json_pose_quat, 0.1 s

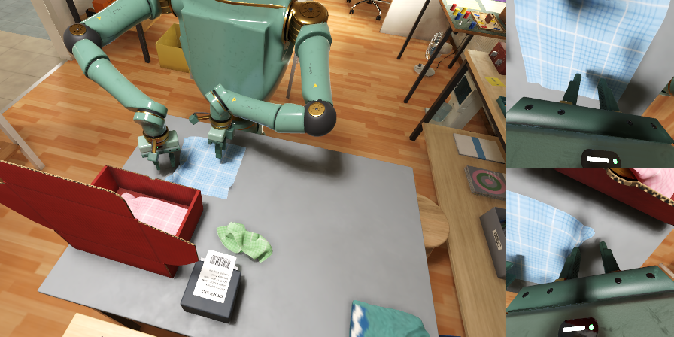R 473 -64 65, 0 0 -100, 64 -77 0, 36. L 341 72 55, 7 0 -100, -99 -12 -7, 32. Base. Camera 920 361 784, -59 -17 -79, -35 93 6
{"right": {"position": [0.473, -0.064, 0.065], "rotation": [0.001, -0.941, -0.338, -0.003], "gripper": 0.036}, "left": {"position": [0.341, 0.072, 0.055], "rotation": [0.025, -0.748, 0.662, -0.027], "gripper": 0.032}, "base": [0.000, 0.000, 0.000]}

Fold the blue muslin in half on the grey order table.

{"right": {"position": [0.466, -0.067, 0.066], "rotation": [-0.001, -0.913, -0.408, -0.004], "gripper": 0.034}, "left": {"position": [0.348, 0.086, 0.054], "rotation": [0.020, -0.748, 0.663, -0.020]}}
